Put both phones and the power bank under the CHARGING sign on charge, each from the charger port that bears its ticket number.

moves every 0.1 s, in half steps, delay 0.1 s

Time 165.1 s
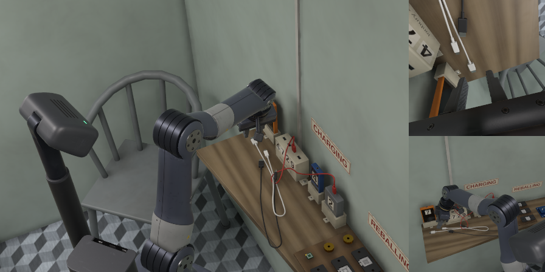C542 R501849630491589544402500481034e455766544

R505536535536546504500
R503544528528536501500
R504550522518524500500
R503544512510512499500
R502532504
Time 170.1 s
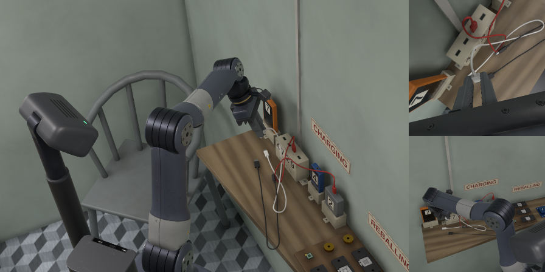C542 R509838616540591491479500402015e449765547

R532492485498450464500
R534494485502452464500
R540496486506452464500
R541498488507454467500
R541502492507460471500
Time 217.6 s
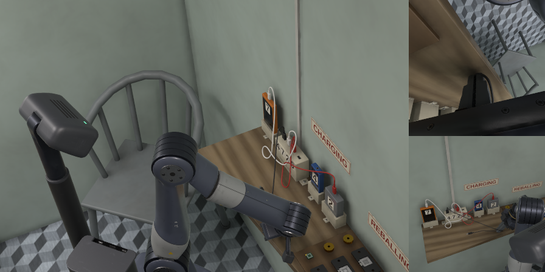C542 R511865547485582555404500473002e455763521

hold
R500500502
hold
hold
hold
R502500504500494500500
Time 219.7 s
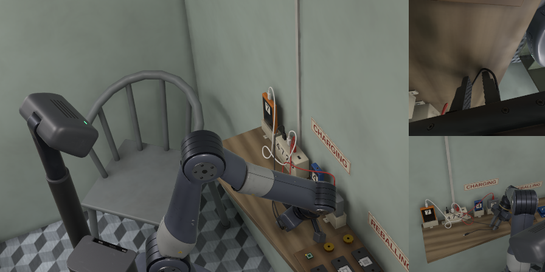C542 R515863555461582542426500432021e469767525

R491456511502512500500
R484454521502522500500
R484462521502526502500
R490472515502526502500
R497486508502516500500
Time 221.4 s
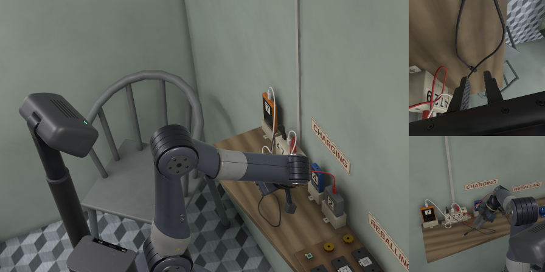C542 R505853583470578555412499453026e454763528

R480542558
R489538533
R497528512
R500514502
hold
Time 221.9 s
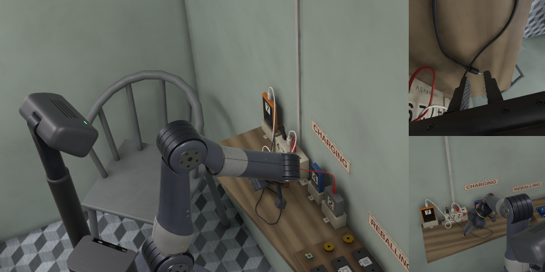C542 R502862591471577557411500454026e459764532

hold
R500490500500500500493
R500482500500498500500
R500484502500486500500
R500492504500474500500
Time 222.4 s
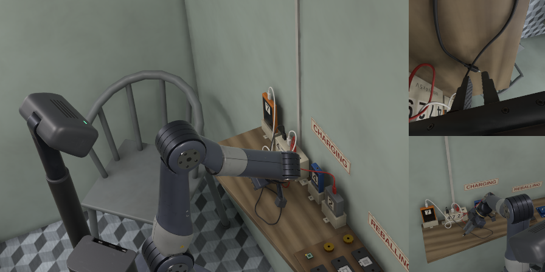C542 R502859591468577556413500451019e458764532

R499508508500472500500
R497516510502478500500
R497512506502488500500
R500504502500496500500
R500500500
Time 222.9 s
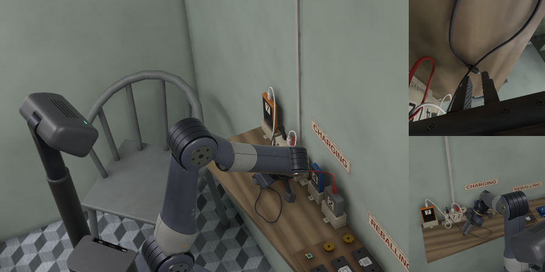C542 R502861593460577550422500437019e464766535

hold
hold
R505486494
R507472491
R505464492
R500466498
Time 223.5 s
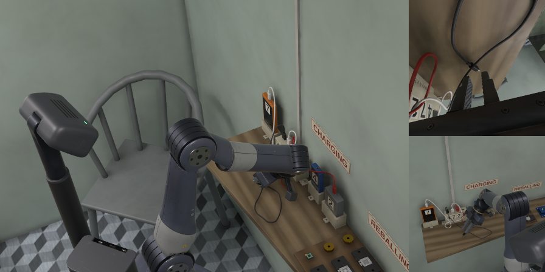C542 R503858592460577550422500437019e462765534

R500478500
hold
hold
hold
hold
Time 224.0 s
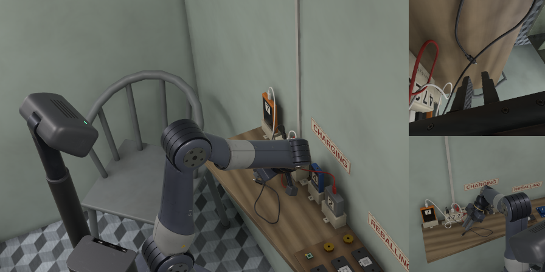C542 R503854592460577550422500437019e461765533

hold
hold
R493500513500496500503
R487502527500494500500
R487512527
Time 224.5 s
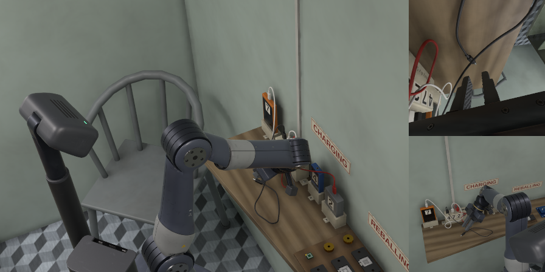C542 R502854594459577549423500436022e461765535

R488522517
R493530507
R500532500
R505526494
R505518490
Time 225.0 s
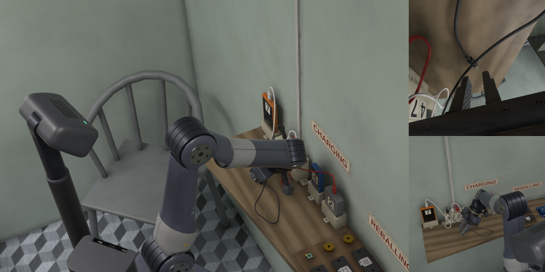C542 R501861597458577549424500435022e465767537

R503510492
hold
hold
hold
R502500498
R505502494
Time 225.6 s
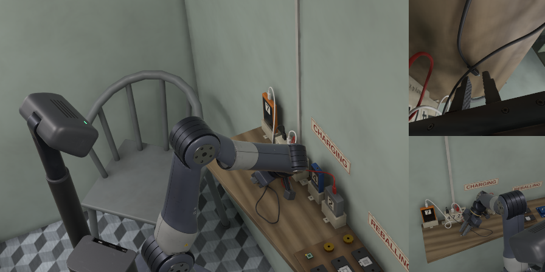C542 R501863596459577549424500435022e466767537

R507504493
R505506494
R502508498
R500510498
R500510498
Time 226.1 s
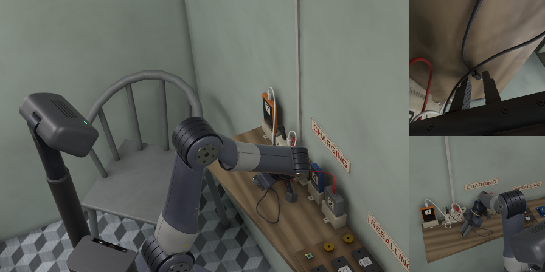C542 R502865595459577549424500435022e467768537

R500510500
R500500500
hold
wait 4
R500500500500500500497
hold
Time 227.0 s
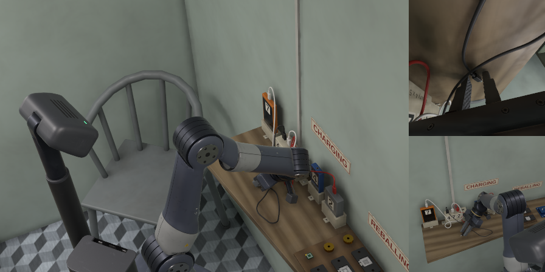C542 R503865595459577549424500435021e467768538

R500498500500500500479
hold
hold
hold
hold
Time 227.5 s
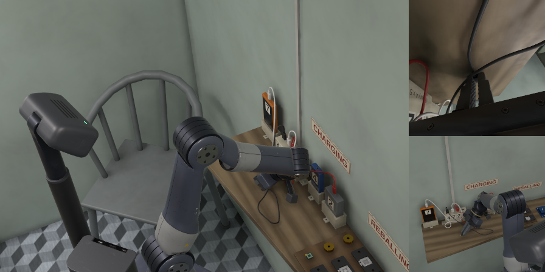C542 R503865595459577549424500435008e467768538

hold
R494484495
R493466491498498498500
R502446484489490491500
R516434481480478482500
R526434480475470473500
R534444481473466467500
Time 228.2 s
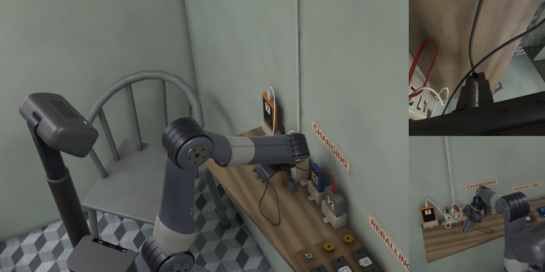C542 R504853592462585536431500427008e459765535

R538452484473464465500
R540456486475464463500
R540460486480464462500
R540462486482464460500
R540466486484464458500
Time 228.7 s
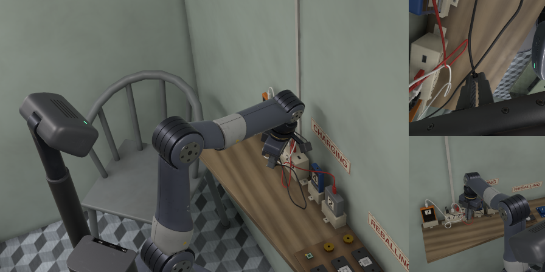C542 R514840587487599506459500409008e454764535

R540468486488466457500
R540470486490466457500
R538472486492464457500
R538474486496464455500
R538476484498464456500
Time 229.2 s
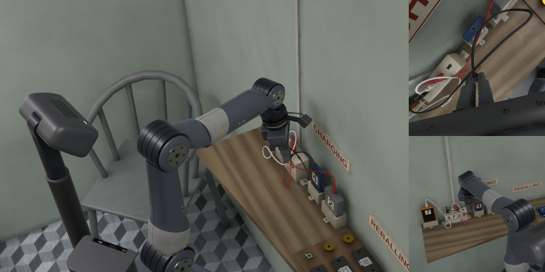C542 R525832583527596498491500400008e445762529

R538478482502464456500
R538482482504466456500
R538486482509466455500
R538490482510466459500
R534496483512470465500
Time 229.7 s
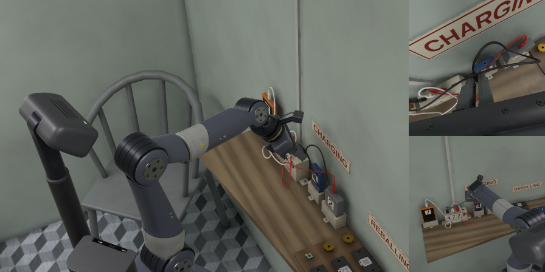C542 R535827579562577516524500403008e433762519

R529502487511476471500
R525510492506486482500
R519514496503496494500
R510510499
hold
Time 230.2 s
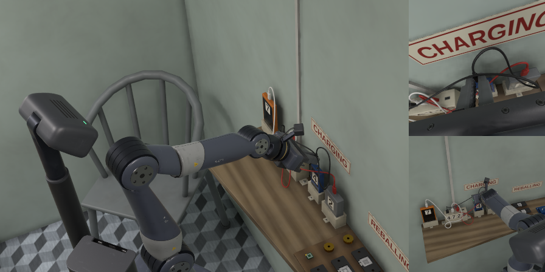C542 R542829576571564529538500408008e432762519

R500500500
hold
R500502500
R498508500
R498514498
R498514498502500500500
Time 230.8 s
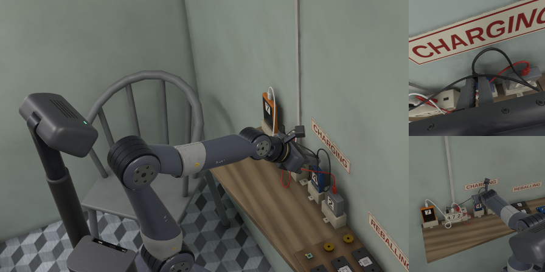C542 R542831576571564529538500408008e432762520

R500512500
R500510500
R500508500
hold
hold
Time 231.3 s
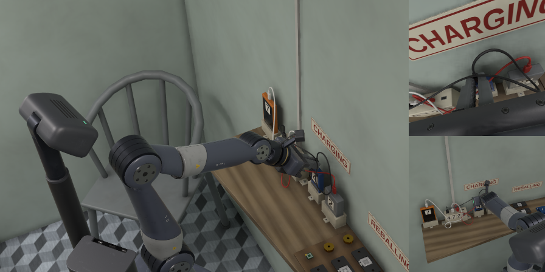C542 R541833576571564530538501408008e433762520

hold
R500512500498498502500
R500520500
R498524500
R498524500500500504500
R498520500
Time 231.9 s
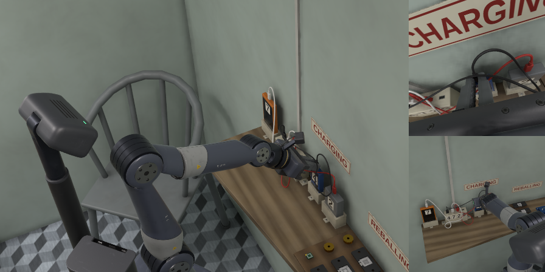C542 R541835576572563531539501408008e434761521

hold
R500512500
R500504500
R500502500
hold
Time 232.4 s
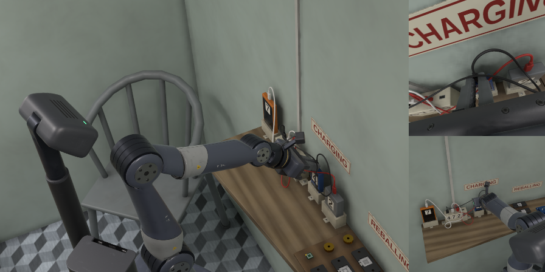C542 R542835576570564530539501408008e434762521

hold
R498500500500500500510
R498500500500500500507
R500500500
R502500500500500502497
R502500500500500500493
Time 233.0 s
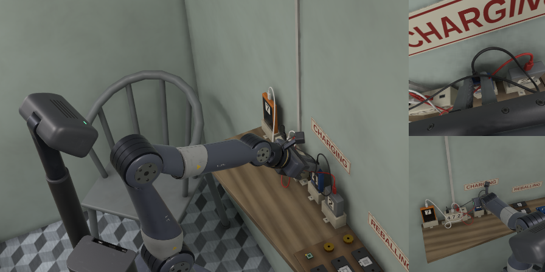C542 R541835576570564530539501408012e434761521

R500500500
R492496497500500500506
R483490492
R466482481500500502536
R445474464498500504500
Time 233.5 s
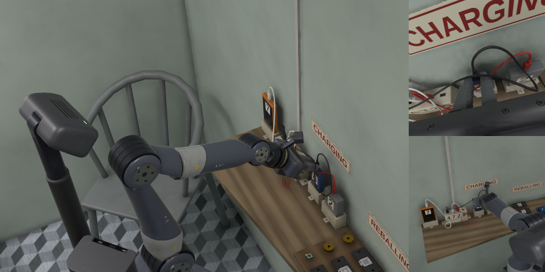C542 R540834575570564530539501408015e432762519

R431476449495500510500
R428486441490500517500
R452496457492500515500
R483500484497500508500
hold
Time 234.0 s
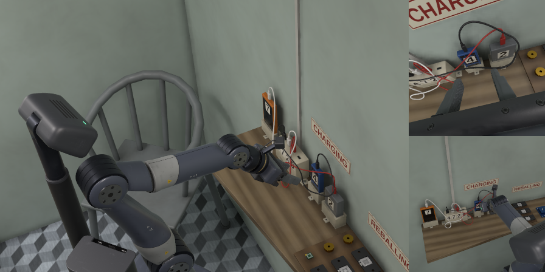C542 R524829564564572527539500408050e414765510

R502500500
hold
hold
hold
hold
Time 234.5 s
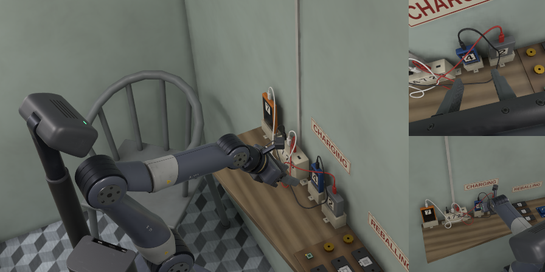C542 R523830564563573527539500408050e414765510

hold
hold
hold
hold
hold
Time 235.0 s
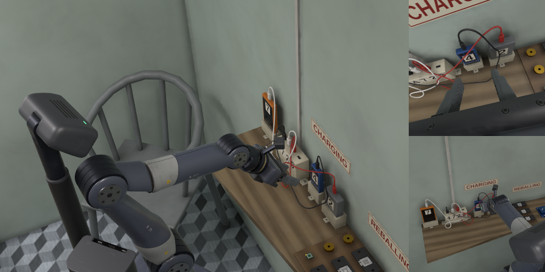C542 R523830564563573527539500408050e414765510

hold
hold
hold
hold
hold
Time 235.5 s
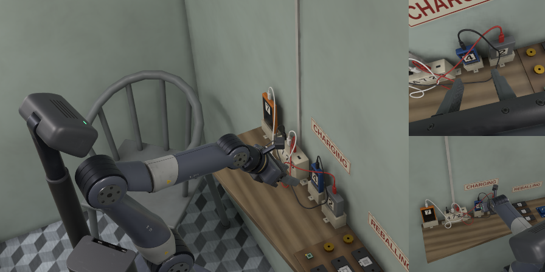C542 R523830564563573527539500408050e414765510

done
